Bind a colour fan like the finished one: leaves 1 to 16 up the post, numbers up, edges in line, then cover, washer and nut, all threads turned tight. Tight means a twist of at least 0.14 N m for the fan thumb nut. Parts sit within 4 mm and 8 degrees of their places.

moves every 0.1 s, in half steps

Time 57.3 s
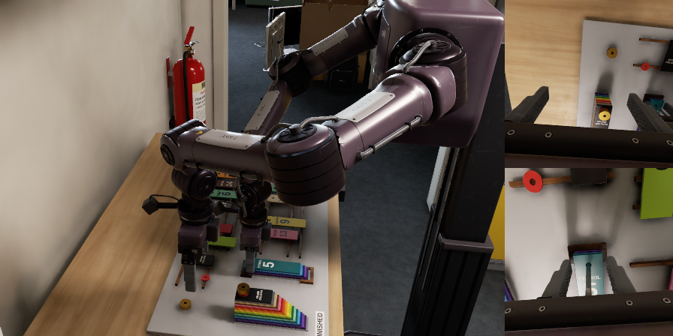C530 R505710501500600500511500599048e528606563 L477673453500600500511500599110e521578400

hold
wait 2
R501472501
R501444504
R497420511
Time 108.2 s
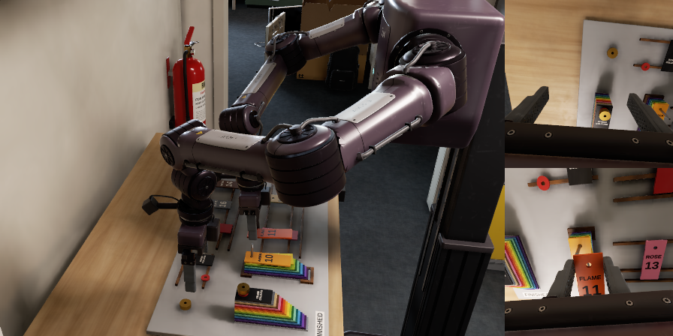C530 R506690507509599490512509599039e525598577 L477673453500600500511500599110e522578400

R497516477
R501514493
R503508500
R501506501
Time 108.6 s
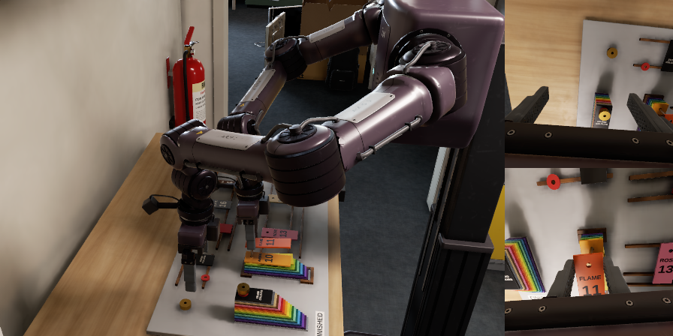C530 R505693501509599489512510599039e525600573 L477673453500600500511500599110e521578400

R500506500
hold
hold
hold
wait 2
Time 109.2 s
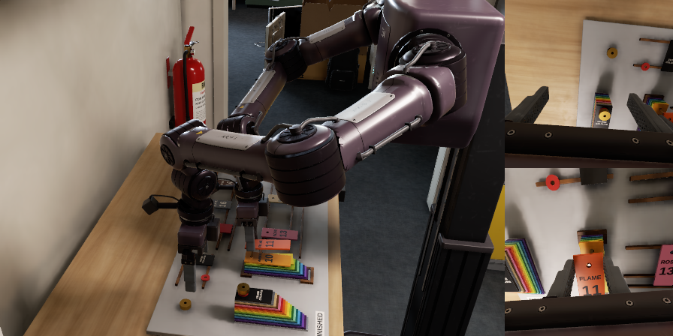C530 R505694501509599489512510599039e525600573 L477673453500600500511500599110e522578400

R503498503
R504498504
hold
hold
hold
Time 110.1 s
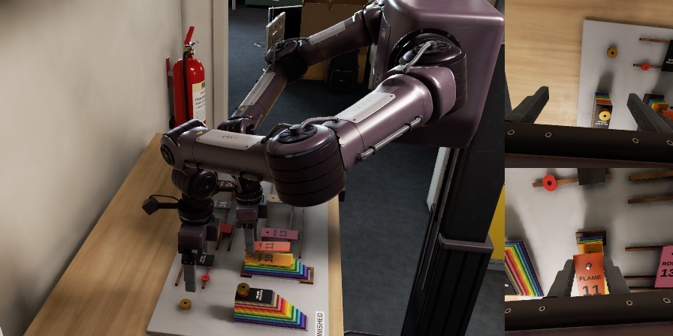C530 R505697501509599489513510599039e526601573 L477673453500600500511500599110e522578400

R503532500513500510500
R503540500521500518500
R503530500516500513500
R501512501504500504510
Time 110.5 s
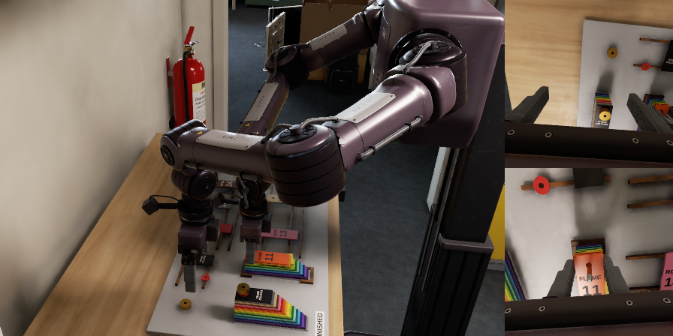C530 R505704501500600500512500599039e526603565 L477673453500600500511500599110e522578400

R503502503500500500509
hold
hold
hold
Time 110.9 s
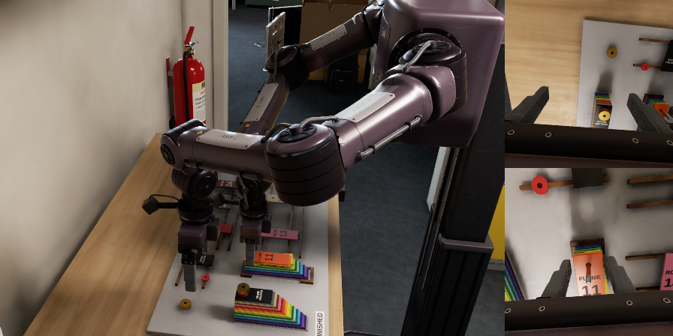C530 R505704501500600500512500599048e526603565 L477673453500600500511500599110e521578400

hold
hold
hold
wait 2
R503474500
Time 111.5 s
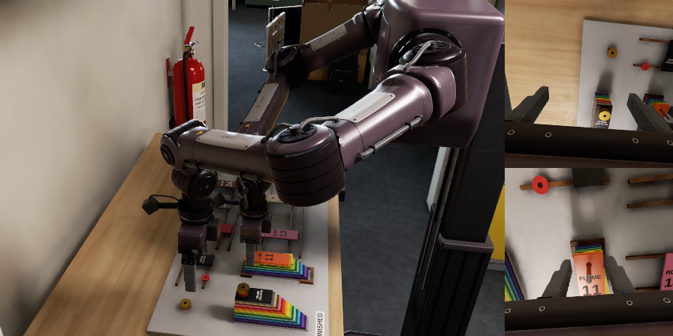C530 R505703501500600500512500599048e526603565 L477673453500600500511500599110e521578400

R499450504
R485438521
R469444543
R453478560e493472535
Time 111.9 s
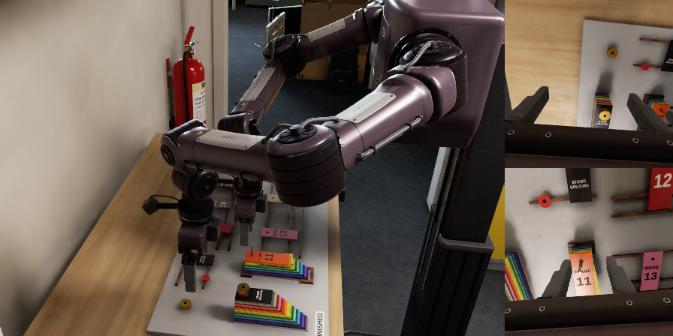C530 R501692506500600500512500599048e524597571 L477673453500600500511500599110e521578400

R443514573e498484528
R439530577
R437536576
R439536574
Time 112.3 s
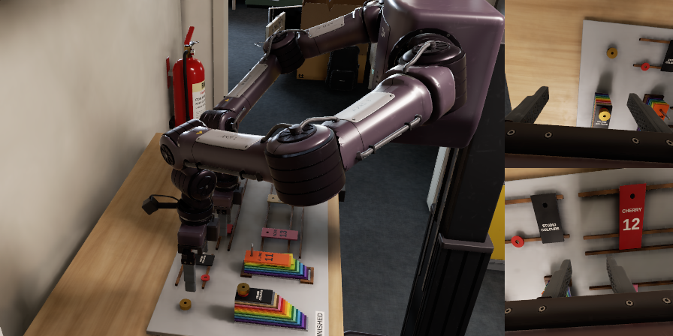C530 R485699524501600500512500599048e524596577 L477673453500600500511500599110e522578400

R440536576
R441536574
R444534571
R455526557499498501500
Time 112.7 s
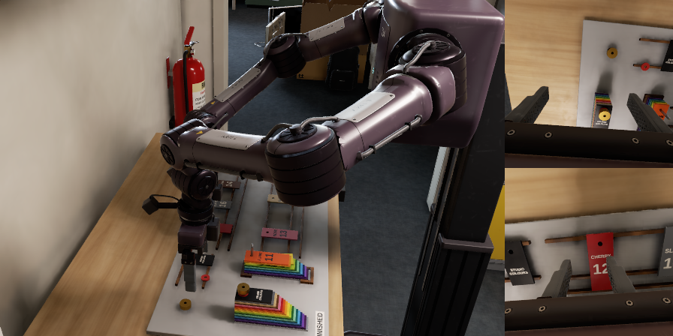C530 R472707539501600500512500599048e524598575 L477673453500600500511500599110e522578400

R469516540
R488506521
R499500507
R504498501501500501500
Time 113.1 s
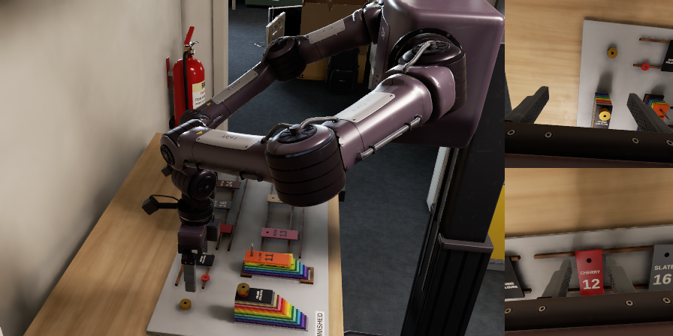C530 R468709543500600500511500599048e524599572 L477673453500600500511500599110e522578400

hold
hold
R504512501
R506526503
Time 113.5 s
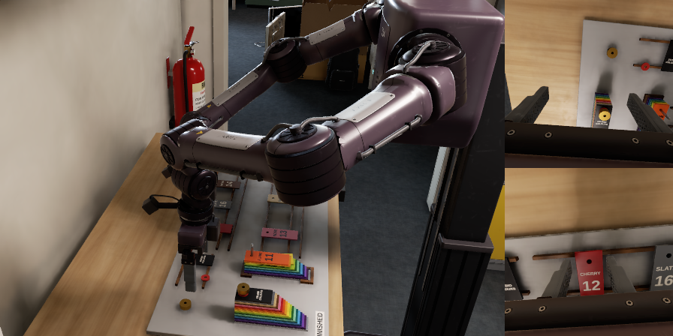C530 R469711543500600500511500599048e525599571 L477673453500600500511500599110e522578400

R507520501
R504506501
hold
R504500501
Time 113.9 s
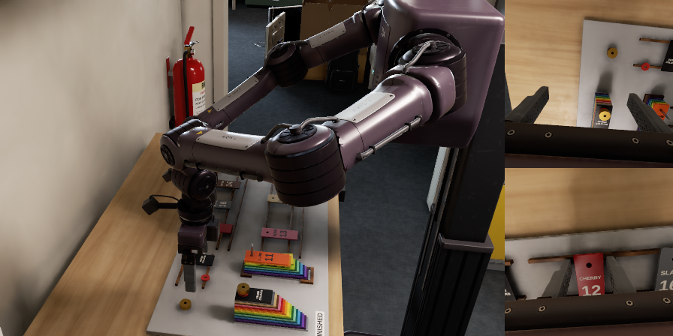C530 R469713543500600500511500599048e525601569 L477673453500600500511500599110e522578400

R504498501500500500486
hold
hold
hold
hold
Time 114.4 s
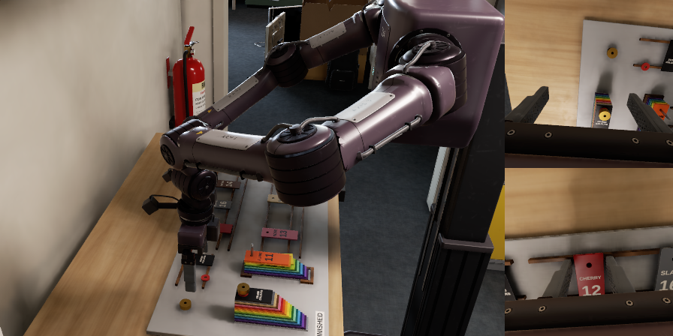C530 R469713543500600500511500599040e525601568 L477673453500600500511500599110e522578400

hold
R506494503
R506474503500500500493
R510450496500500500504e490468533
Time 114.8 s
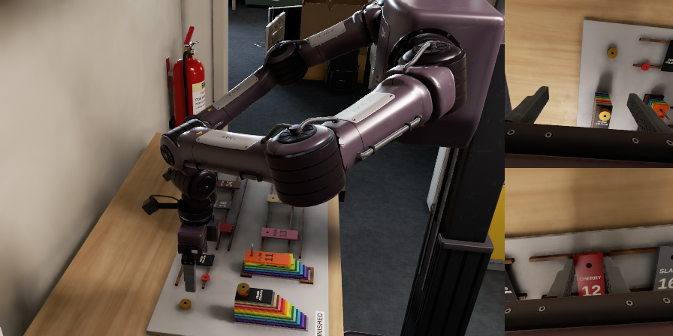C530 R469712543500600500511500599039e525600571 L477673453500600500511500599110e522578400

R528438471497500497500
R550440446496500496500
R563448433493500496500
R566454427493500496500
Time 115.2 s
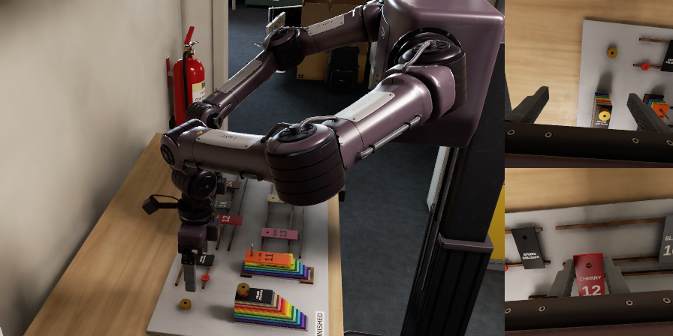C530 R478698533502600497511503599039e524594580 L477673453500600500511500599110e522578400

R567460426494500494500
R568464424494500494500e494496489
R568472421494500494500
R567482423494500494500
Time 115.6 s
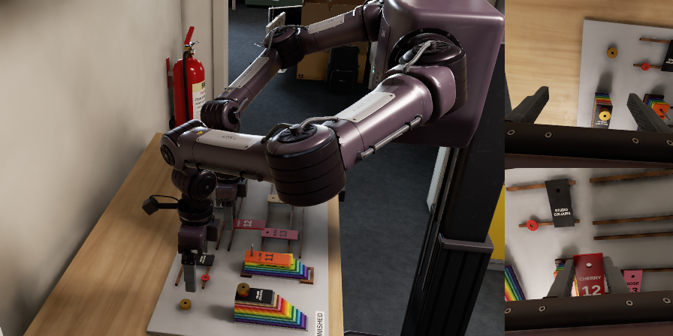C530 R493691515505600493511506599039e524594579 L477673453500600500511500599110e522578400

R563494430493500496500
R553502443493500496500
R535510461
R520516480
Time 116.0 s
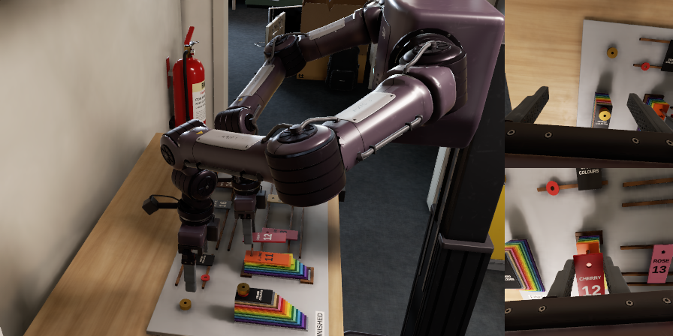C530 R504691503508599489512510599039e525598575 L477673453500600500511500599110e522578400

R510514493
R506508500
R503506503
R501506501
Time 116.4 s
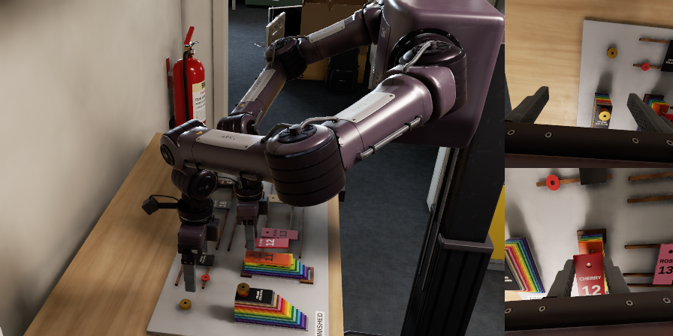C530 R505694501509599489512510599039e525600573 L477673453500600500511500599110e521578400

hold
hold
hold
R501512504
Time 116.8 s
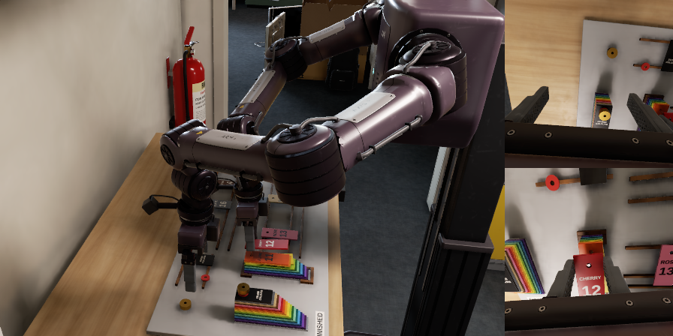C530 R505695501509599489512510599039e525600573 L477673453500600500511500599110e522578400

R501526504501500501500
R501534501513500510500
R503534500521500518500
R501524501516500513500
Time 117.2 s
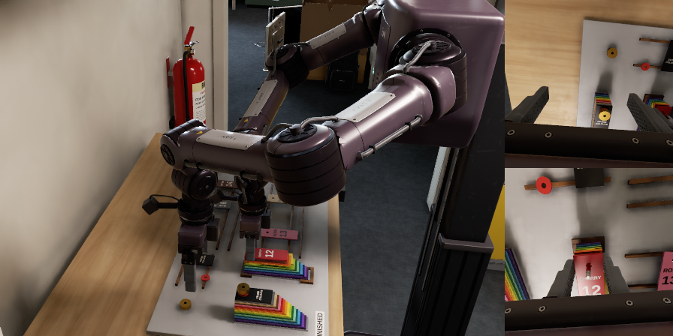C530 R505702501501600499511501599039e526602567 L477673453500600500511500599110e522578400

R503510500504500504510
R503502503500500500509
R503500503
hold
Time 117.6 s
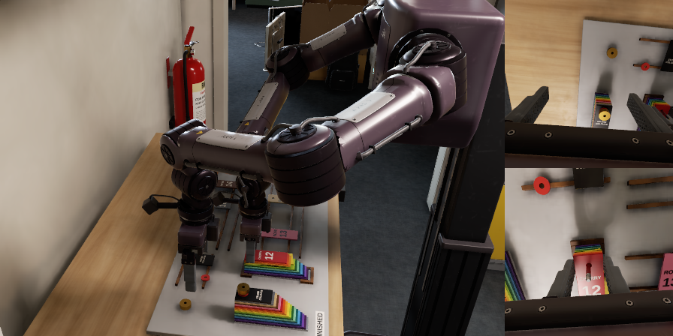C530 R505703501500600500511500599044e526603566 L477673453500600500511500599110e521578400

hold
hold
hold
hold
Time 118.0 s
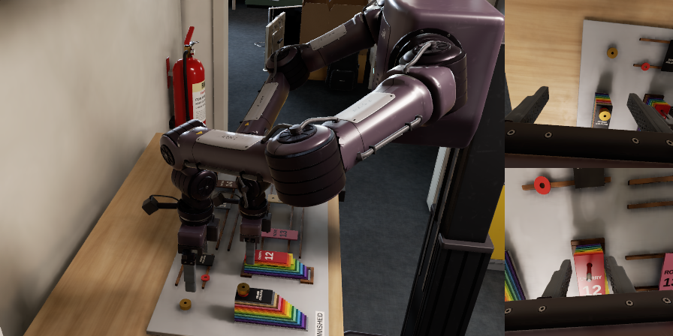C530 R505703501500600500511500599048e526603566 L477673453500600500511500599110e521578400

R503476503e492484500
R504452507
R510442527
R518448551
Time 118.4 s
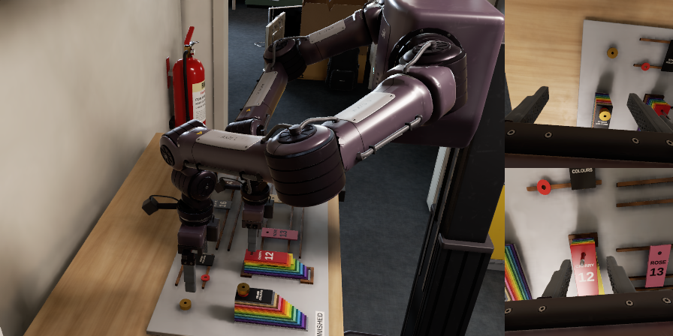C530 R506693505500600500511500599048e524599570 L477673453500600500511500599110e521578400

R524474573
R528508586
R529536585e525502569
R528550577
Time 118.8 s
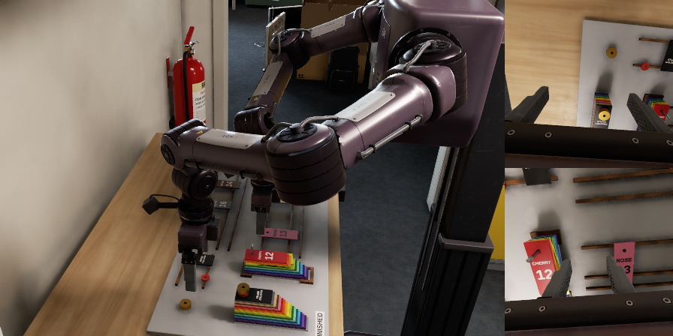C530 R512697523500600500511500599048e528598587 L477673453500600500511500599110e521578400

R526554573
R525554569
R519544555
R515530539
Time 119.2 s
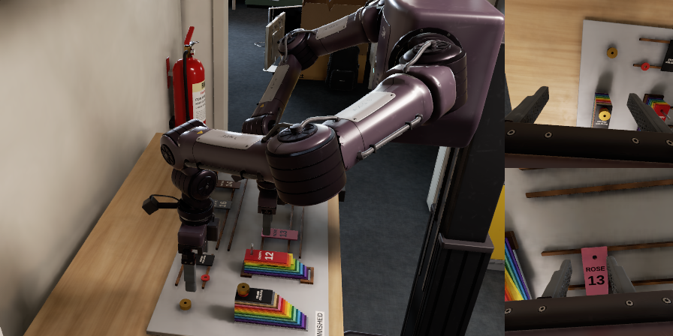C530 R516708536500600500511500599048e535600598 L477673453500600500511500599110e522578400

R506514520
hold
hold
R503498500
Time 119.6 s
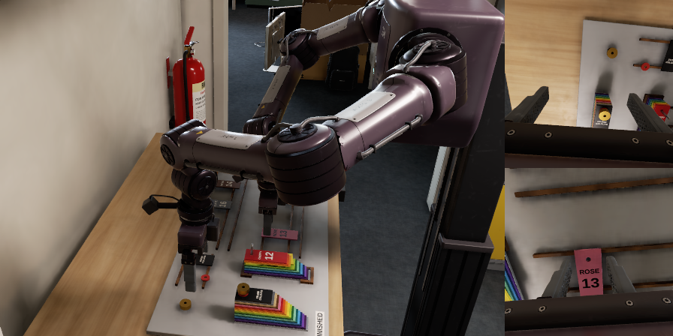C530 R516709538500600500511500599048e536601599 L477673453500600500511500599110e522578400

R503500500
R501514501
R503526500
R503520500e497506489
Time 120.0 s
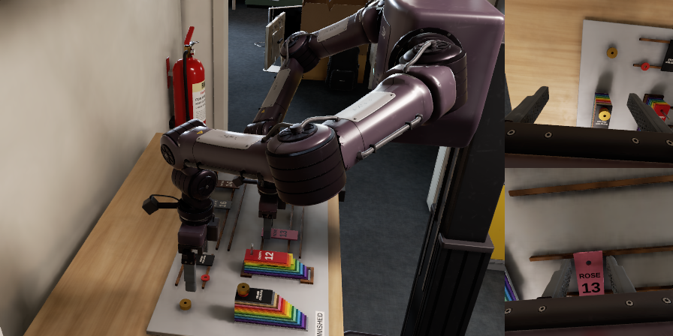C530 R516712538500600500511500599048e537602598 L477673453500600500511500599110e522578400

R501508501e496500493
Re497500497
R503500500
hold
R504500501500500500486
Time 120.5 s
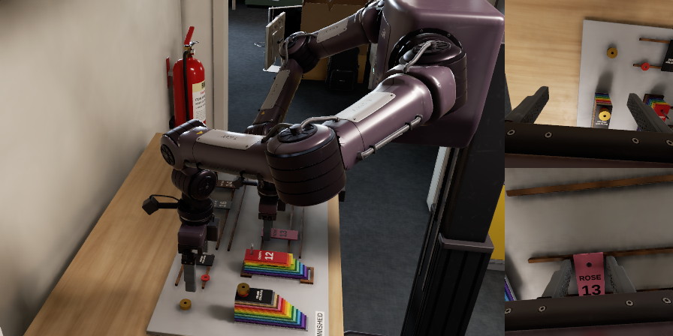C530 R516713538500600500511500599048e536602597 L477673453500600500511500599110e522578400

hold
R501498501
hold
hold
hold
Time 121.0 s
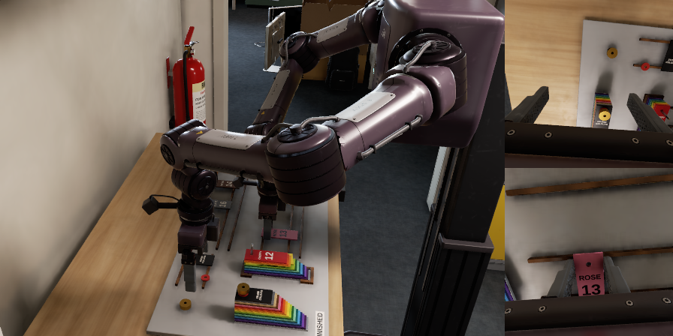C530 R516713538500600500511500599039e536602597 L477673453500600500511500599110e522578400

R501496501
R501476501500500500493
R501454496500502500504
R493440473497502500500
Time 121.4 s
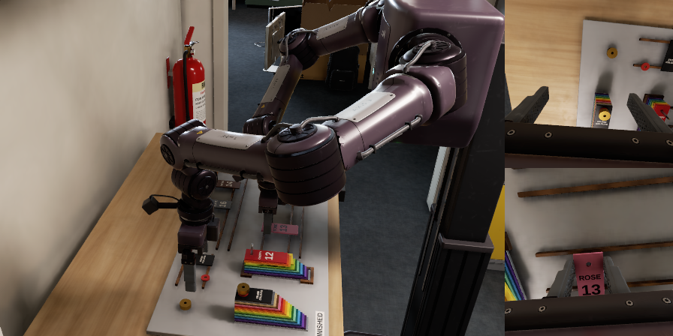C530 R516706537500600500512500599039e536601599 L477673453500600500511500599110e522578400

R485434446494500497500e471478475
R478438428494500494500
R475446420494500494500
R475454414493500493500
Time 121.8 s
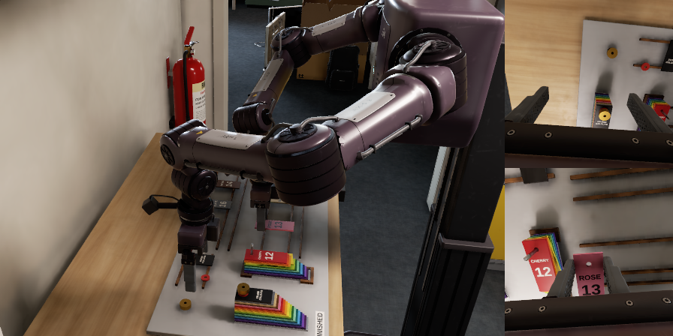C530 R511693520504600495512505599039e530597591 L477673453500600500511500599110e522578400

R475464414491500494500
R478480422491500494500
R481496434493500496500e482500441
R488510455494500497500
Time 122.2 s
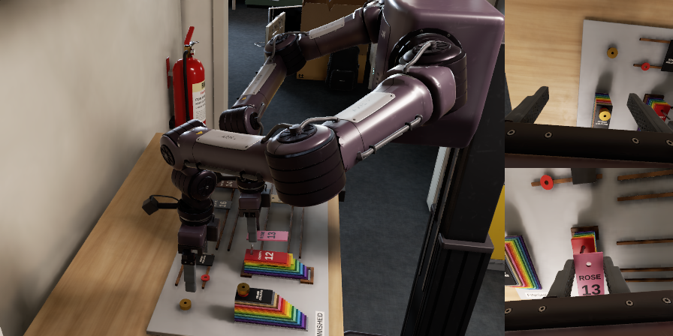C530 R506690503508599489512510599039e525597577 L477673453500600500511500599110e522578400

R494516477
R500514494
R501508501
R501506501
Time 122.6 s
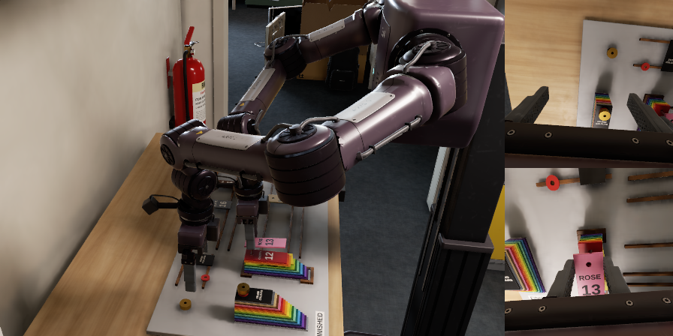C530 R505693501509599489512510599039e525599574 L477673453500600500511500599110e521578400

R501506501
hold
hold
R501500501
hold
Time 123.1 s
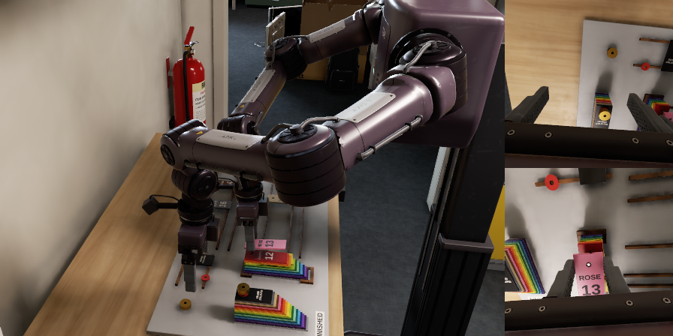C530 R505694501509599489512510599039e525599573 L477673453500600500511500599110e522578400

hold
hold
R503510503
R501524504503500503500
R501530501513498510500
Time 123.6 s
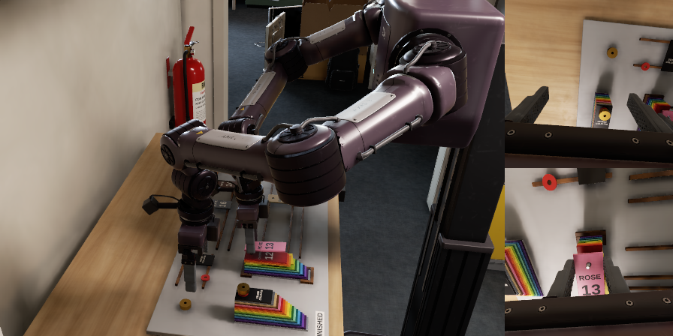C530 R505697501508599489512510599039e525600572 L477673453500600500511500599110e522578400

R503528500521500518500
R503520500516500513500
R504510501506500503510
R503502503500500500509
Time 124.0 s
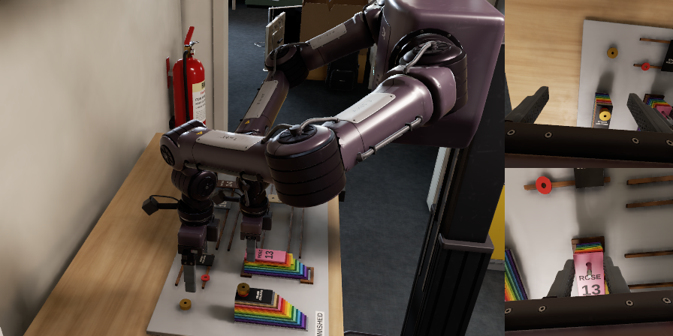C530 R505702501500600500512500599039e525602566 L477673453500600500511500599110e521578400

hold
hold
hold
hold
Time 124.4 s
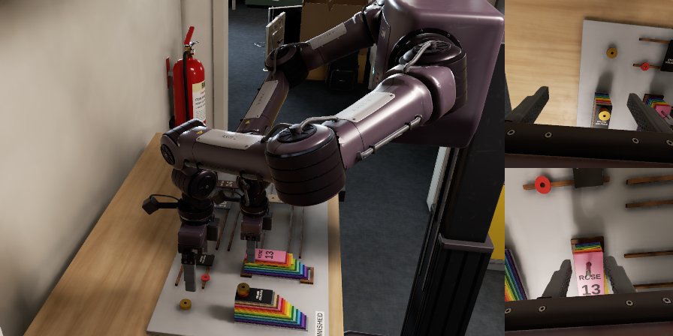C530 R505702501500600500511500599048e525602566 L477673453500600500511500599110e521578400

hold
hold
R503474503
R500452508
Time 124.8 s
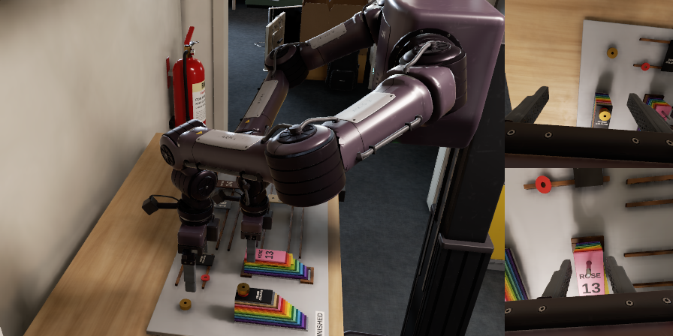C530 R505700501500600500511500599048e525601567 L477673453500600500511500599110e521578400

R492448534e489468537
R485456567
R478476588
R476500596
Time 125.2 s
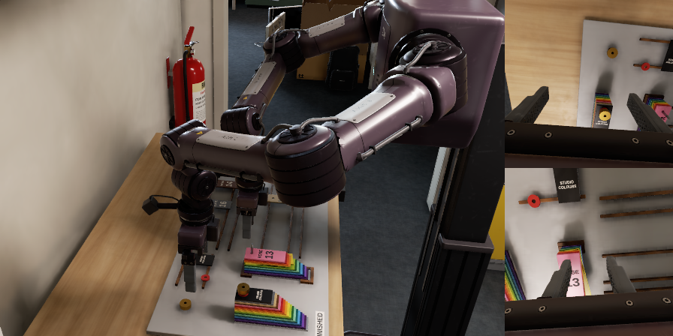C530 R502691511500600500511500599048e524595579 L477673453500600500511500599110e521578400

R474512598
R474516598e518488556
R474520598e518486551
R476520596
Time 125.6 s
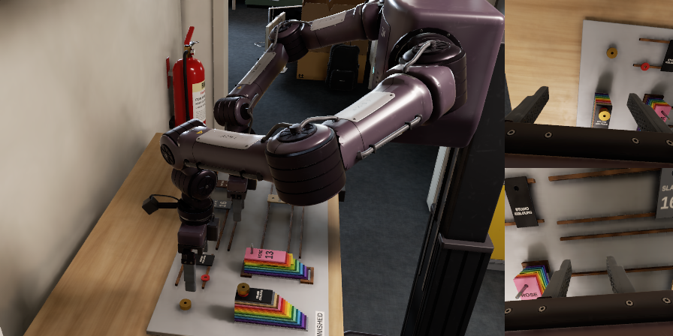C530 R495695535500600500511500599048e529592593 L477673453500600500511500599110e522578400

R476520596
R474518598
R474518598
R476520596e512490522
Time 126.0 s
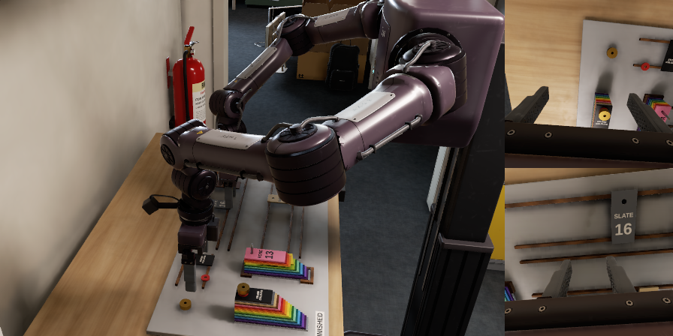C530 R488699557500600500511500599048e534591603 L477673453500600500511500599110e522578400

R476520596
R473518596
R476518596
R476518596
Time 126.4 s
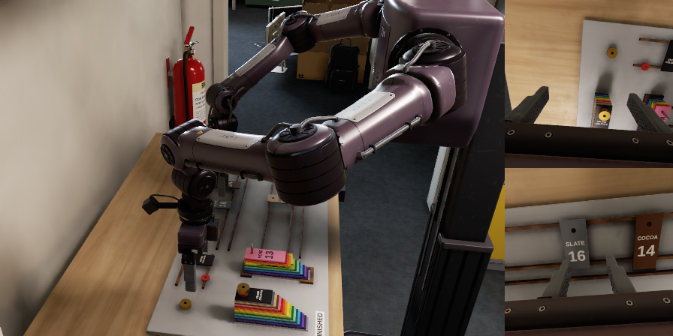C530 R482704578500600499511500599048e536591606 L477673453500600500511500599110e522578400

R476518596
R476518591
R482514572
R489508548
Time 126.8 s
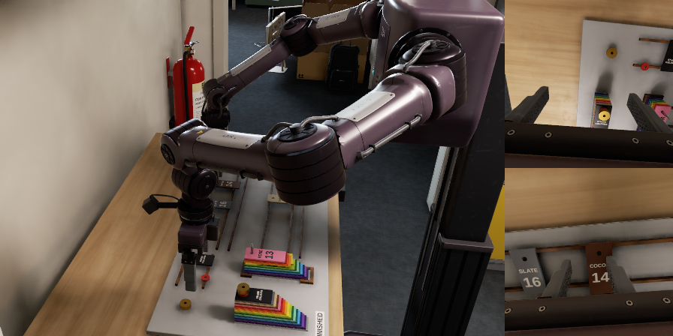C530 R476708598500600499511501599048e536593605 L477673453500600500511500599110e522578400

R496502524
hold
R503498500
hold
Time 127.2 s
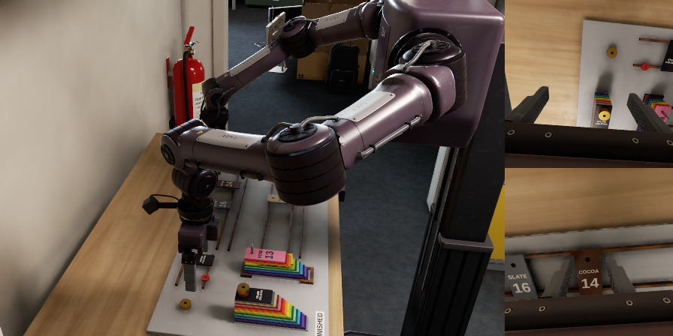C530 R475709601500600499511500599048e535593604 L477673453500600500511500599110e522578400

R501500499
R503514497
R504524496
R506520497
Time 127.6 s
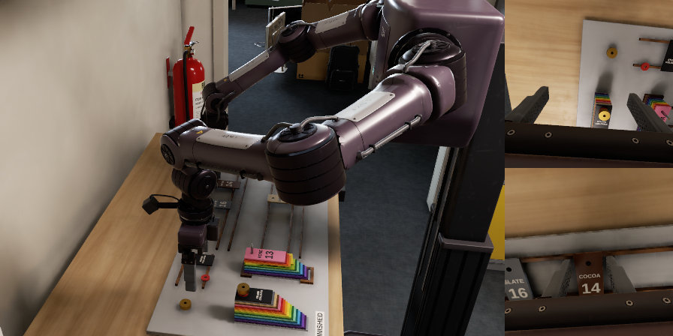C530 R475712601500600500511500599048e535596601 L477673453500600500511500599110e522578400

R504508499
hold
hold
R503498500500500500486
hold
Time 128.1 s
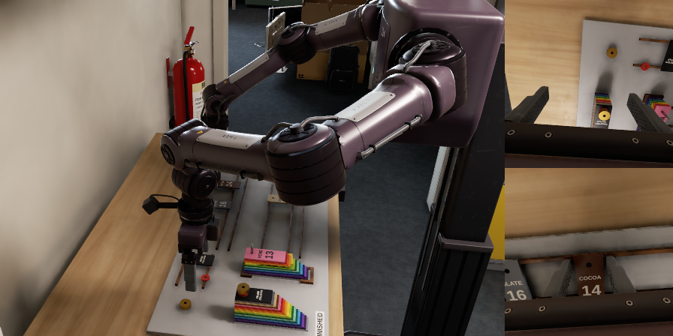C530 R476713601500600500511500599048e535597600 L477673453500600500511500599110e522578400

hold
hold
hold
hold
R504484499500500500493
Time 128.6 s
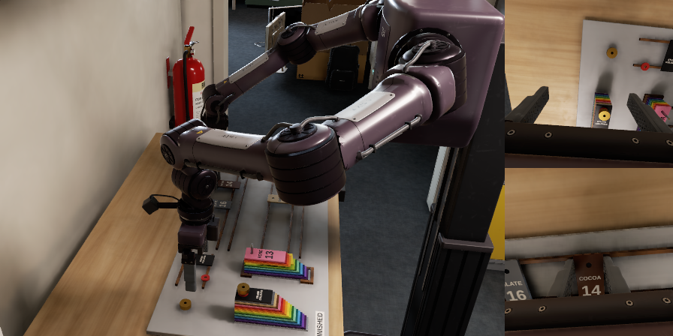C530 R475713601500600500511500599039e535597600 L477673453500600500511500599110e522578400

R504460499500500500504e502470521
R510448479e503462528
R521452442499500499500e506472523 L503498500
R529464413497500497500e503484511
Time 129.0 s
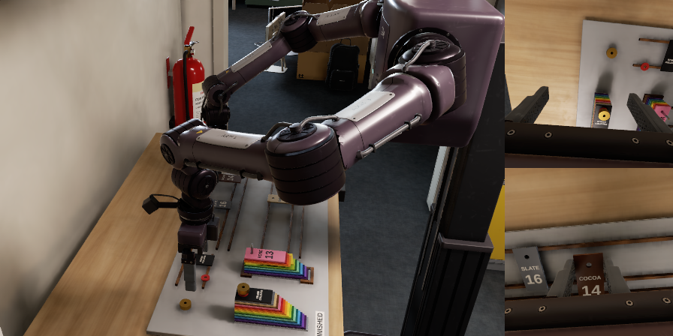C530 R477704595500600499511501599039e536590607 L477672453500600500511500599110e522578400

R530474403497500497500e496494499
R530480398497500497500e491500489
R530482398494500497500e486504483
R531484399
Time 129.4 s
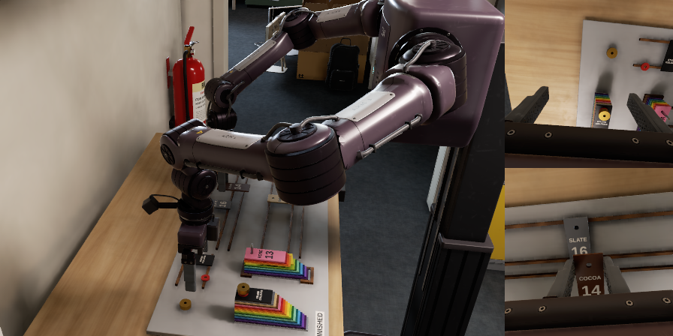C530 R484699572502600497511503599039e536588607 L477673453500600500511500599110e522578400

R530482401497500497500
R530482401496500496500
R530482401
R530482401496500499500e477508461
